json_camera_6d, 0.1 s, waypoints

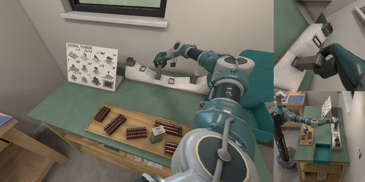R 171 -188 832, 10 36 93, -94 -26 21, 21, tips 15 27 125, 25 62 126, 6 63 125, -10 43 56, -22 42 51. Base. Head -42 46. Camera 607, 0 -69 -72
{"arm": {"position": [0.171, -0.188, 0.832], "rotation": [-0.319, 0.894, -0.314, -0.942, -0.263, 0.209], "gripper": 0.021, "thumb": [0.015, 0.027, 0.125], "index": [0.025, 0.062, 0.126], "middle": [0.006, 0.063, 0.125], "ring": [-0.010, 0.043, 0.056], "little": [-0.022, 0.042, 0.051]}, "base": [0.000, 0.000, 0.000], "head": [-0.733, 0.801]}

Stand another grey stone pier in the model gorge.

{"arm": {"position": [0.174, -0.185, 0.841], "rotation": [-0.321, 0.890, -0.323, -0.942, -0.264, 0.208], "gripper": 0.006, "thumb": [0.017, 0.048, 0.118], "index": [0.022, 0.051, 0.122], "middle": [0.005, 0.055, 0.121], "ring": [-0.010, 0.043, 0.056], "little": [-0.022, 0.042, 0.051]}, "base": [0.000, 0.000, 0.000], "head": [-0.723, 0.799]}
